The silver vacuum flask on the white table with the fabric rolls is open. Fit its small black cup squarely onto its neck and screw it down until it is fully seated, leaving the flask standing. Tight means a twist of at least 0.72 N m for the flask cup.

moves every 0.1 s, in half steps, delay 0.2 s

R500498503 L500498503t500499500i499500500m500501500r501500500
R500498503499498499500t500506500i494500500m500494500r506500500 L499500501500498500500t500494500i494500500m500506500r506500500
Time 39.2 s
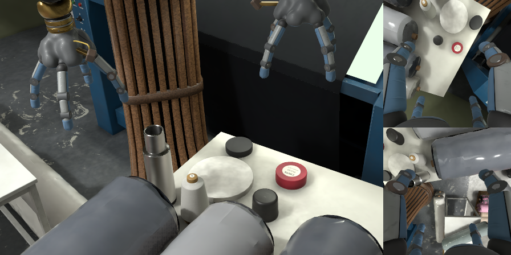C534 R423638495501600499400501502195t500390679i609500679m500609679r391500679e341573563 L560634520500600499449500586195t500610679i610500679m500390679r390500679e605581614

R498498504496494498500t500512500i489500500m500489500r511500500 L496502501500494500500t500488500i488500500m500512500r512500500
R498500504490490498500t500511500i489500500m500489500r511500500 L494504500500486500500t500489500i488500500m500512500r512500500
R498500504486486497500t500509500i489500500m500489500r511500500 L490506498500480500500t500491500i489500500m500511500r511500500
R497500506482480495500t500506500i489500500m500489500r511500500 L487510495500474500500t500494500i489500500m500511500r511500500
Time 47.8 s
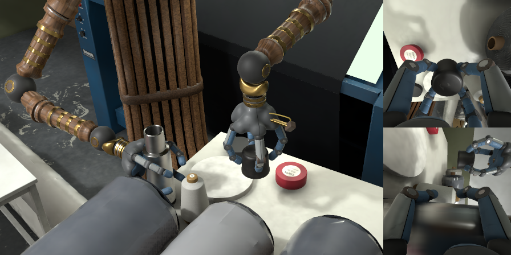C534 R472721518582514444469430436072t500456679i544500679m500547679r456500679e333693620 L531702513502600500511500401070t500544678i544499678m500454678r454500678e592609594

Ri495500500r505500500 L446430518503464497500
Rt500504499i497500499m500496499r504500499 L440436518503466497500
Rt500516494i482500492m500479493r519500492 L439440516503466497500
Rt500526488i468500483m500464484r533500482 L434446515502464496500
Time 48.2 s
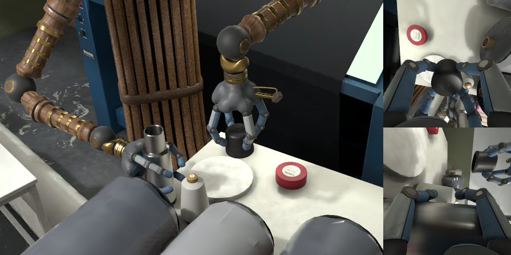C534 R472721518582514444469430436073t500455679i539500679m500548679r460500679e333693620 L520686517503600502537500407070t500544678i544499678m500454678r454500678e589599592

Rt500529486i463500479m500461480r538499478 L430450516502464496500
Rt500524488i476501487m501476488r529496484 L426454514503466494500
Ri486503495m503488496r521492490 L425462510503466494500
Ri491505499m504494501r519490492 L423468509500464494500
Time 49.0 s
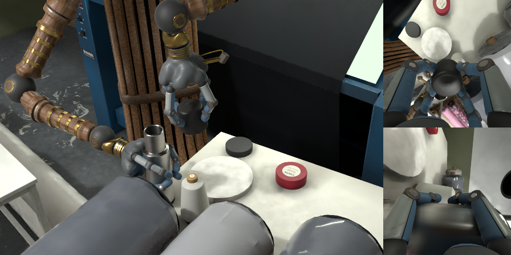C534 R472721518582514444469430436038t500468674i520496670m497525670r476504670e333693620 L487668521510599507580496440070t500544678i544499678m500454678r454500678e566585579

Ri487507495r520486490 L417492498500466492500
L419498496500466492500
Rt500520489i489507495m506490496r521485489 L425500493497468491500
L437504493497474491500
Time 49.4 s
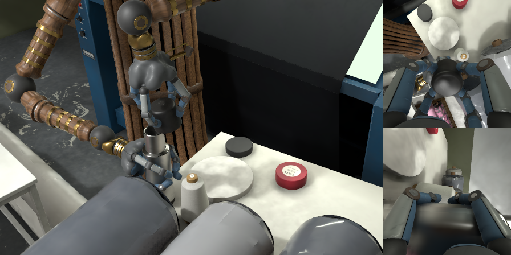C534 R472721518582514444469430436037t500468674i519496669m497524670r476504670e333692620 L469666521514598511593491464070t500544678i544499678m500454678r454500678e548585572

Rt499521489i487508494m507490497r520483489 L446504495499478493500
L463506496499484496500
Rt499521489i488508495m507491497r520482489 L477504496499490499500
L492500500
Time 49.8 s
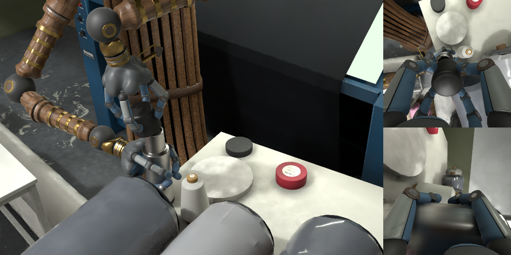C534 R472721518582515444469430436037t500468673i519497669m497524670r477503670e333693620 L455667519518597514597485483070t500544678i544499678m500454678r454500678e530586568

hold
Rt499521489i489508496m508490497r520481490 Lr543497478
hold
Rt499522489m509491497r520479490
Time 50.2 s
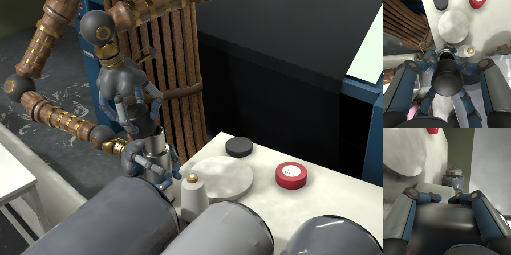C534 R472721518582515444469430436038t500468673i519497669m497525670r477503670e333693620 L453668519518597514598484486070t500544678i544499678m500454678r454500678e526587568

L504500504
L507500507
Rt499522488i488508495r521480488 L510502510
L509502513
L510502510500498500500
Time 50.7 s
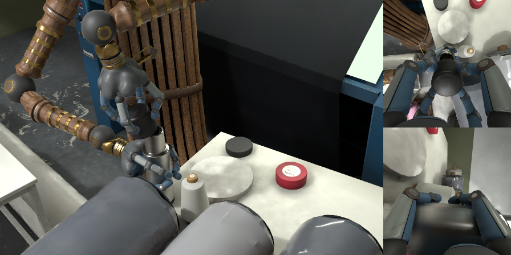C534 R472721518582515444469430436038t500468674i520497670m497526671r476502671e333693620 L453668519518597514598484486070t500544678i544499678m500454678r454500678e527586568

Rt499522488m510490496 L510502510
L510502510i459503478m497544477r543497478
L510502507
L510504507
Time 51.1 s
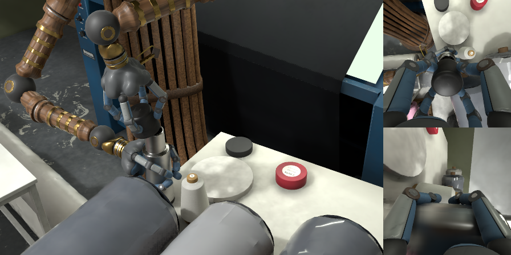C534 R472721518582515444469430436038t500468673i520497670m497525671r476502670e333692620 L455669521518597514598484487070t500544678i544499678m500454678r454500678e529586568

Rt499522488m510491497 L508506509
Rt499523488m511491497 L508504509
Rt499523488i489508496 L510504507
Rt499523488 L508506506
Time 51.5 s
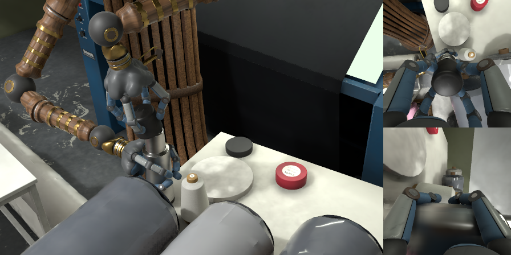C534 R472721518582515444469430436038t500468673i520497670m497525671r476502670e333692620 L456670522518597514598484487070t500544678i544499678m500454678r454500678e531587568

Rt499523487 L505506506
Rt499523487i487508495r520479489 L504506504
Rt499523487 L503506503
Rt499523487m511490496 L501506501
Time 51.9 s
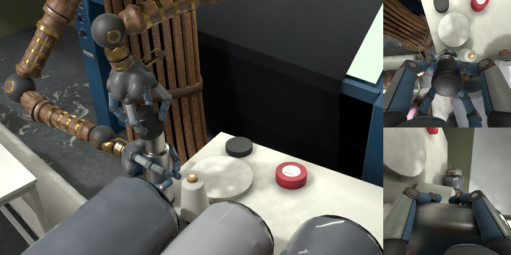C534 R472721518582515444469430436038t500468673i521497671m498526671r476502670e333692620 L458672523518597514598484487070t500544678i544499678m500454678r454500678e532587568

Rt499523487 L501506501
Rt499523487 L501506504
Rt499523487 L501506504
Rt499523487 L503510503
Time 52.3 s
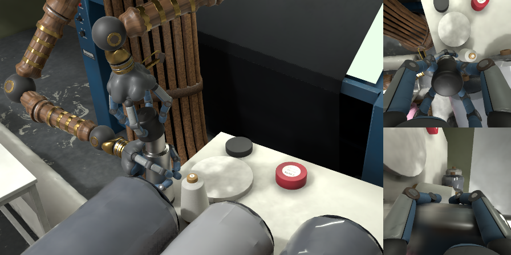C534 R472721518582514444469430436038t500468673i522497671m498526671r476502670e333692620 L457673523518597514598484487070t500544678i544499678m500454678r454500678e532588568

Rt499523487 L504512502497500500500
R501498501500500500500t498523487 L503498503
Rt498523487 L503496503500500500500i460503480m497543478r543496478
Rt498523486m512491496
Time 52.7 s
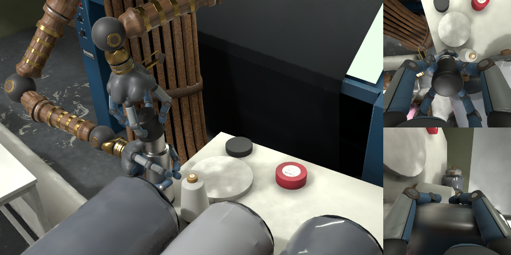C534 R472721518582514444469430436038t500468673i522497671m498526671r476502670e333693620 L457674523518597514598484487070t500544678i544499678m500454678r454500678e532588568

Rt498523486 L503498503
Rt498524486
Rt498523487
Rt498523487i487509494 L504498504497502500500
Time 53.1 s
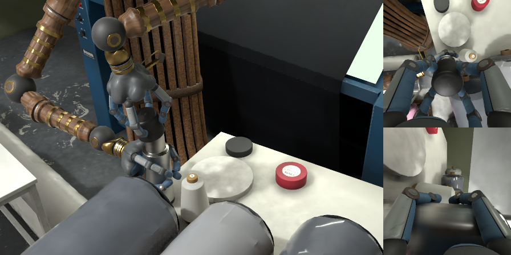C534 R472721518582514444468430436038t500468672i522497671m499526670r476502670e333693620 L457674523518597515598484487070t500544678i544499678m500454678r454500678e532588568

Rt498523487m512491497 L507496507496502501500
Rt498523487 L510496510
Rt498523487 L511496509
Rt498523487i488509495 L508498509
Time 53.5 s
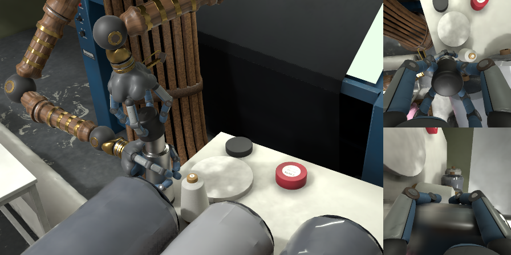C534 R472721518582514444468430436038t500468672i521497670m499526671r476502670e333693621 L458673523517598513598484486070t500544678i544499678m500454678r454500678e534587569

Rt498523487m512490496 L508500509
Rt498523487 L508502509
Rt498523487 L510504507497500503500
Rt498524487 L510506507496500504500
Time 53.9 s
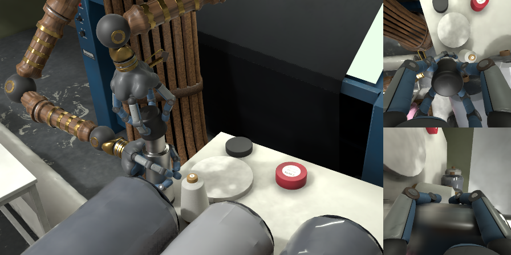C534 R472721518582514444469429437039t500468672i521497670m499526671r476502670e333693621 L459674525517598513598485486070t500544678i544499678m500454678r454500678e536587569

Rt498524487r519480490 L510506507494500505500
Rt498524487 L508506506494502508500
Rt498524487 L508506506494500508500
Rt498523487 L507508504494500508500r544496477
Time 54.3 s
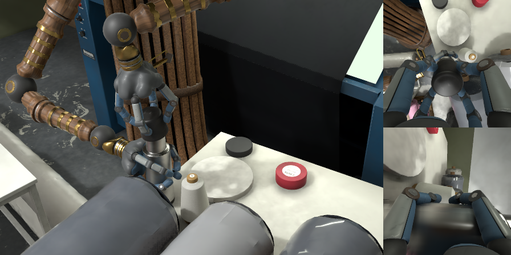C534 R472721518582514444469429437038t500468673i521497670m499526671r476502670e333693621 L460675525513599508598488486070t500544678i544499678m500454678r454500678e540587570

Rt498523487 L505506506493500510500
Rt498524487 L505506506493500507500
Rt498523487 L505506506493500507500
Rt498523487 L504508504496500507500
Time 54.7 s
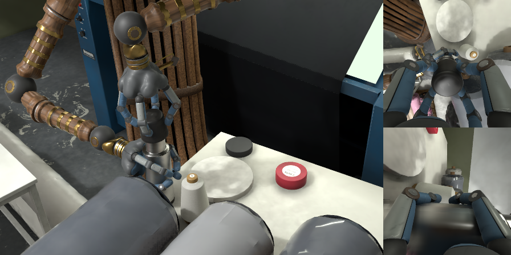C534 R472721518582514444469429437038t500468672i521497670m499526671r476502670e333693621 L461677526506600503599495487070t500544678i544499678m500454678r454500678e547587572

Rt498523487i488509496 L504508504497500506500
Rt498523487 L504510504496500504500
Rt498523487 L504510504497500503500
Rt498523487i486509494 L504510504
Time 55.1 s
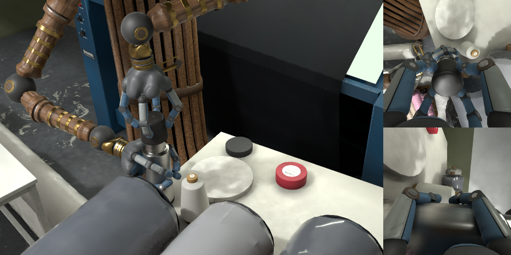C534 R472721518582514444469430436038t500468672i522497671m499526671r476502670e333693620 L461679526501600500599499487070t500544678i544499678m500454678r454500678e552588573

Rt498523487 L503510503
Rt498523487 L503510503
Rt498523487 L503508503
Rt498523487 L503508503
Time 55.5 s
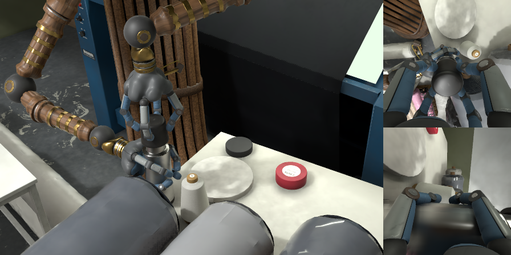C534 R472721518582514444469430436038t500468672i522497671m499526671r476502670e333693620 L461682526500600499599500487070t500544678i544499678m500454678r454500678e553590573

Rt498523487 L503510503t499473488i461503481r544495477
Rt498523487i487510494 L504510502
Rt498524487 L504508502
Rt498524487 L503510503
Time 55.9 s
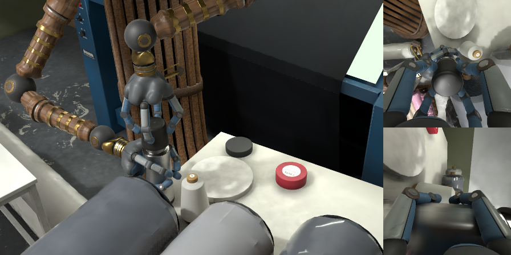C534 R472721518582514444469430436038t500468672i522497671m499526671r476502670e333693620 L461684526500600499599500487070t500544678i544499678m500454678r454499678e553591573

Rt498524487 L503510503
Rt498524487 L503510503
Rt498524487i488510496 L504506502
Rt498524487 L504506502
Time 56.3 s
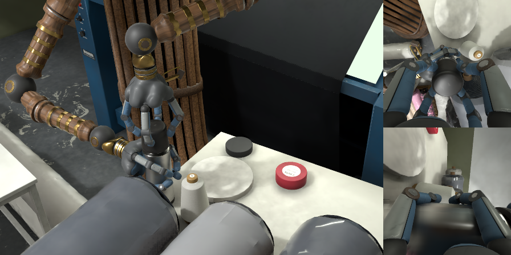C534 R472721518582514444469429436038t500468673i521497670m499526671r476502670e333693620 L461686526499600499599500487070t500544678i544500678m501454678r454499678e553592572

Rt498524486i488510495
Rt498524487i486510494
Rt498523487 L504506502499502499500
Rt498523487i487510494 L504506502499518499500
Rt498524486r519479489 L504506502497540497500
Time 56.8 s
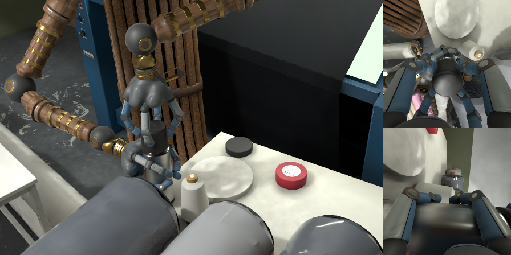C534 R472721518582514444468430436038t500468673i522497671m499526671r476502670e333693620 L461686526499600500599501486070t500544678i544500678m501454678r454499678e553593572

Rt498524487 L506508500497566497500
Rt498524487i488510495 L506508500497584497500
Rt498524487 L506506500497592497500
Rt498524487 L506506500497594497500
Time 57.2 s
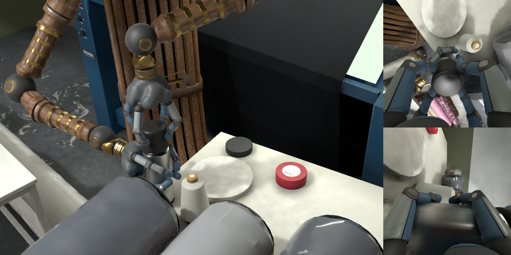C534 R472721518582514444468430436038t500468673i521497671m499526671r476502670e333693620 L461686526499600500587500451070t500544678i544500678m501454678r454499678e553594572

Rt498524487 L506508500497594497500i461502481m495543478r544496477
Rt498524487 L504508502497594497500
Rt498524487 L504506502497594497500r543496478
Rt498524487r519479490 L503506500497596497500
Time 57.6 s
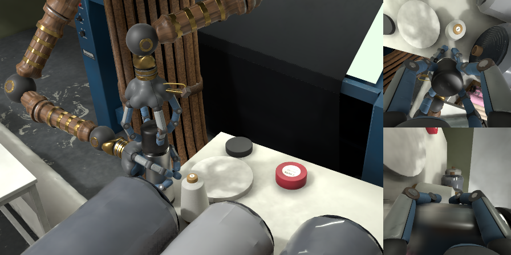C534 R472721518582514444468430436039t500468673i522497671m499526671r477502670e333693620 L461686526499600499533500406070t500544678i544500678m500454678r454499678e554596572

Rt498524487 L503506500497596497500
Rt498524487 L503506500496594496500
Rt498524486m511489495 L504506502496594496500
Rt498524486 L504506502499594496500
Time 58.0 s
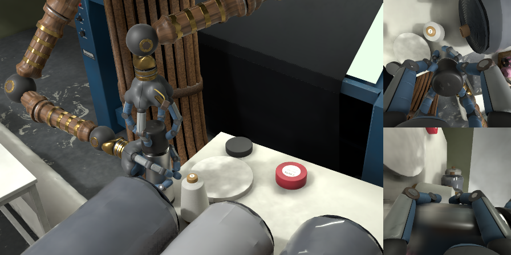C534 R472721518582514444468430436039t500468673i522497671m499526671r476502671e333693620 L461686525498600500462499407070t500544678i544499678m500454678r454500678e554597572

Rt498524487 L504506502499594496500
Rt498524487m511490496 L503506503497594497500
Rt498524487 L503506503496594496500
Rt498524487r520479489 L504506502496594496500
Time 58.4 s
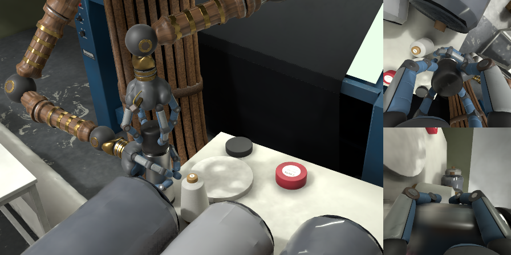C534 R472721518582514444468430436038t500468673i522497671m499525670r476502671e333693620 L461686525499600500411499455070t500544678i544500678m500454678r454500678e554599572

Rt498524487 L504506502499594496500
Rt498524487 L504506502499594496500
Rt498524487m511491497 L504506502496594496500
Rt498524487 L506506503496594496500
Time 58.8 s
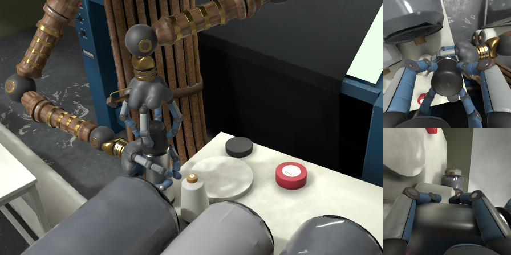C534 R472721518582513444468430437038t500468673i522497671m499526670r476502671e333693620 L461687526499600500403499525070t500544678i544500678m500454678r454500678e554600572

Rt498524487i488510496 L506506503496594496500
Rt498524487 L504506502496594496500
Rt498524487m512490496 L504506502496594496500
Rt498524487i487510494 L506506503496594496500
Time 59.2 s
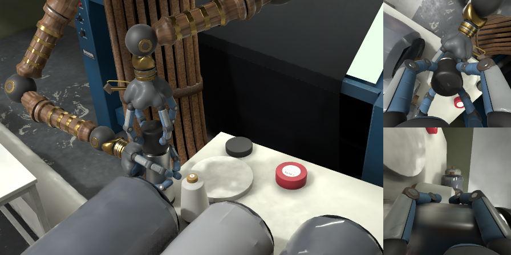C534 R472721518582513444468429437038t500468673i522497671m499526671r476502671e333693620 L461687526498600500444499583070t500544678i544500678m501454678r454500678e554601572

Rt498524487i486510494 L506506503496594496500
Rt498524487 L506506503496594496500
Rt498524487 L506508503496594496500t500484494i477501491m497526490r525498490e494514497
Rt498524487 L506508500496594496500t500499500i497500500m500503500r503500500
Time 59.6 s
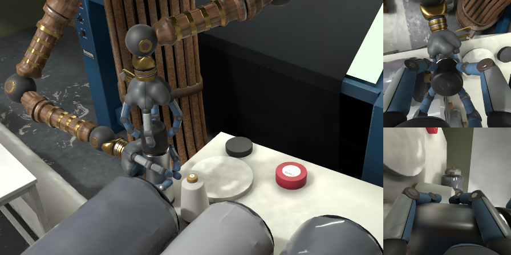C534 R472721518582513444468429437038t500468673i522497671m499526671r476502671e333693620 L461687526499600500512500599070t500544678i544500678m501454678r454499678e555602572

Rt498524487 L506508500496590496500t500501500i501500500m500499500r499500500
Rt498524487 L506508503497574497500t500501500i501500500m499499500r499500500
Rt498524487 L504506502497554497500t500502500i501500500m499499500r498500500
Rt498524487 L504504502499528499500t500502500i501500500m499498500r498500500
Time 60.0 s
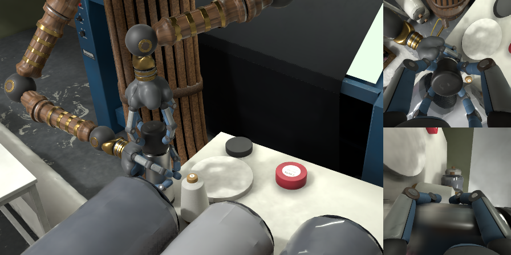C534 R472721518582514444469429436038t500468673i522497671m499526671r476502671e333692620 L461687526499600499572501569074t500546678i547499678m502452679r452499679e555603572

Rt498524487 L501498501499506499500t500509500i508501500m499493500r492500500
Rt498524487i487511494 L501496501499490499500i510501500m499492500r493500500
Rt498524487 L500494503500472500500
Rt498524487 L500496503500442500500i503500500m500498500
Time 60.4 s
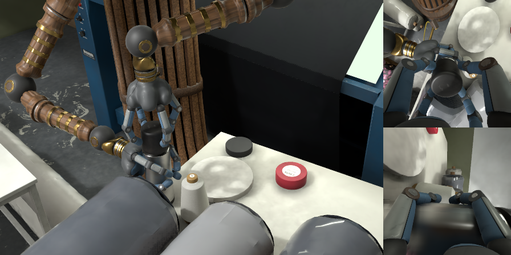C534 R472721518582514444469430436038t500468673i522497671m499526671r476502671e333692620 L461687526500600499583501556084t500552678i551500678m501448679r448499679e555603572

Rt498524487 L501498504499418501500
Rt498524487 L501498504499408501500
Rt498524487 L503498503500408503500i499500500
Rt498524487 L503498503500408503500
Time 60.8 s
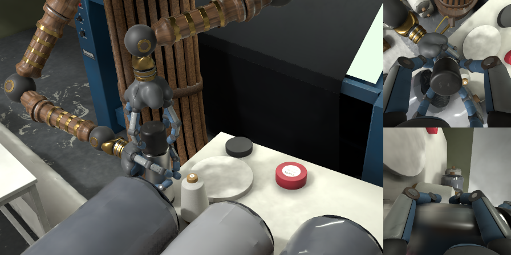C534 R472721518582514444468430436038t500468673i522498671m499526671r476502671e333692621 L461687526500600498546501589092t500556678i557500679m500444679r445500679e554602572

Rt498524487 L503498503501408501500
Rt498524487 L500498503501408501500
Rt498524487 L500498503499410501500
Rt498524487 L503498503499410501500
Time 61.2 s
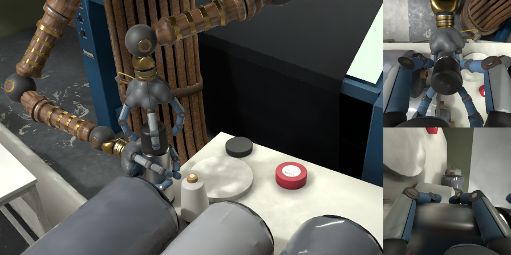C534 R472721518582514444468430436038t500468673i522498671m499526671r476502671e333692621 L461687526500600499477501597092t500556678i556500678m500444679r445500679e554601572

Rt498524487i488511495 L503498503499408501500
Rt498524487 L503500503499408501500
Rt498524487 L503500503500408503500e500506500
Rt498524487 L503498503501412501500t500498500i498500500m500503500r502500500
